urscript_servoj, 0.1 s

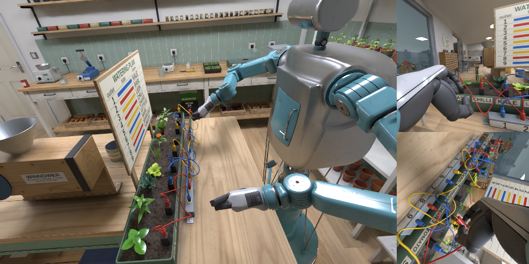R joints 62 50 -79 127 8 -74 1, 508 -205 181, 66 -53 -52, 54 83 -16, 0, tips 17 36 105, 18 57 108, 6 44 64. L joints -28 70 -1 130 -28 -35 133, 443 333 170, 63 -43 -65, -76 -50 -41, 12, tips 17 -28 106, 17 -66 108, 6 -44 74. Torso joints 380. Base. Camera 481 696 652, 1 -84 -54, -100 3 -7
servoj([1.0851, 0.8690, -1.3782, 2.2190, 0.1411, -1.2883, 0.0241]) # right
rq_move(255) # right
set_thumb([0.017, 0.036, 0.105]) # right
set_index([0.018, 0.057, 0.108]) # right
set_middle([0.006, 0.044, 0.064]) # right
servoj([-0.4901, 1.2176, -0.0174, 2.2638, -0.4932, -0.6096, 2.3272]) # left
rq_move(223) # left
set_thumb([0.017, -0.028, 0.106]) # left
set_index([0.017, -0.066, 0.108]) # left
set_middle([0.006, -0.044, 0.074]) # left
set_torso([0.380])
set_base([0.000, 0.000, 0.0000])

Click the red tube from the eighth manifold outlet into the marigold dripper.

servoj([1.0521, 0.6025, -1.4172, 1.9820, -0.1709, -1.4176, 0.0918]) # right
set_thumb([0.021, 0.059, 0.090]) # right
set_index([0.024, 0.035, 0.091]) # right
servoj([-0.4919, 1.2163, -0.0154, 2.2629, -0.4951, -0.6069, 2.3285]) # left
rq_move(222) # left
set_thumb([0.017, -0.027, 0.106]) # left
set_middle([0.006, -0.044, 0.073]) # left
set_base([0.000, 0.000, -0.0001])
